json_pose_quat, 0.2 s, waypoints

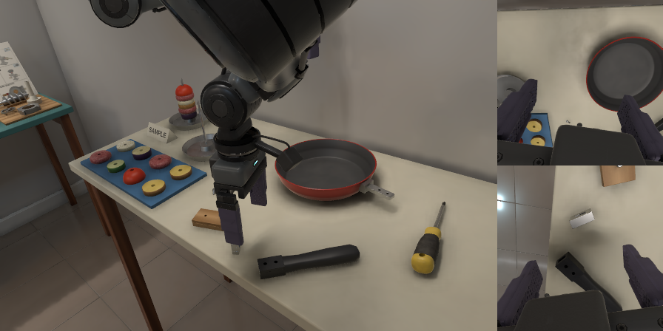R 221 -240 89, -1 1 -100, 84 54 -1, 94. L 534 -14 263, 0 0 -100, 0 -100 0, 94. Base. Camera -15 -672 475, 43 74 -51, 82 -56 -12
{"right": {"position": [0.221, -0.240, 0.089], "rotation": [0.009, -0.478, -0.878, -0.002], "gripper": 0.094}, "left": {"position": [0.534, -0.014, 0.263], "rotation": [0.000, -1.000, 0.000, 0.000], "gripper": 0.094}, "base": [0.000, 0.000, 0.000]}

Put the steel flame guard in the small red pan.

{"right": {"position": [0.220, -0.223, 0.084], "rotation": [0.005, -0.408, -0.913, 0.000]}, "left": {"position": [0.534, -0.014, 0.262]}}
